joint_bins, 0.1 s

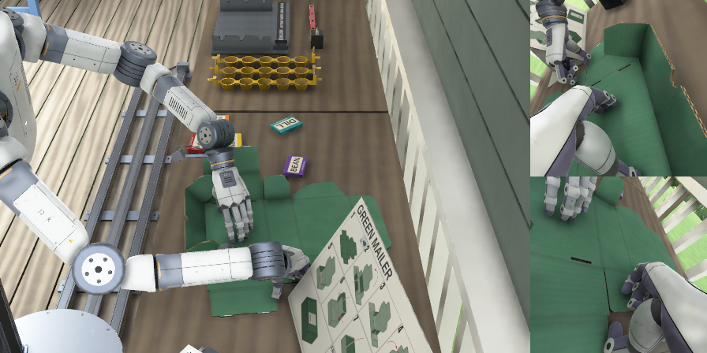R joints 38 31 -26 55 78 -63 -66, 644 -284 -1, 7 10 -99, 56 82 12, 27, tips 14 18 106, 16 77 107, 6 44 74, -10 40 66, -21 39 60. L joints 63 15 -88 72 86 -43 -33, 545 -68 15, 0 -2 -100, -16 99 -2, 96, tips 13 10 123, 21 -106 124, 1 -113 124, -13 -107 122, -28 -104 102. Torso joints 689. Base. Camera 408 -1395 1135, 14 79 -59, 98 -18 -1

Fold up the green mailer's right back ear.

122 131 129 137 128 130 133 79 128 127 129 128 128 128 128 128 128 128 128 128 128 128 128 128 130 127 133 126 128 131 254 129 128 128 128 128 128 128 129 128 128 128 128 128 128 128 128 128 128 128
